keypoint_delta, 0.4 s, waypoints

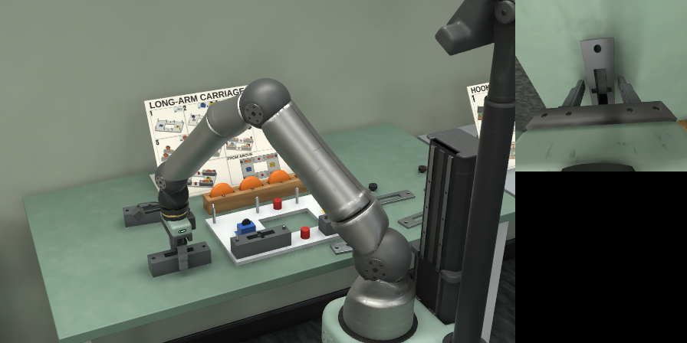R -217 932 1398, 0 100 0, -38 0 92, 62. Base. Camera 959, -1 45 89, 100 3 0

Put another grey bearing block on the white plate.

R501501500484501537514501463 B500500500
